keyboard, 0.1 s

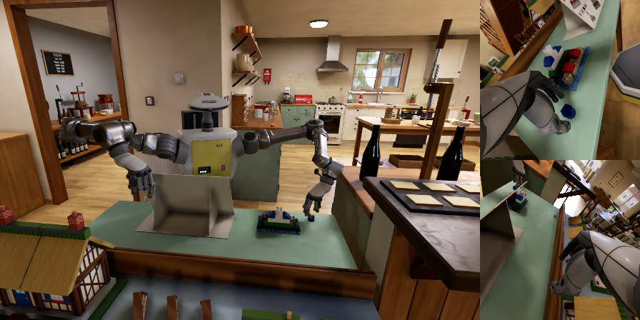R -347 378 801, -2 100 1, 92 2 -39, 34, tips 13 16 134, 16 86 135, 7 47 80, -11 43 71. L 349 591 1044, 0 100 -1, 79 0 62, 51, tips 13 -17 134, 26 -85 135, 7 -85 135, -11 -44 71. Base. Camera 637, 0 30 95, 100 0 0

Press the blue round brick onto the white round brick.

L> s1 x1
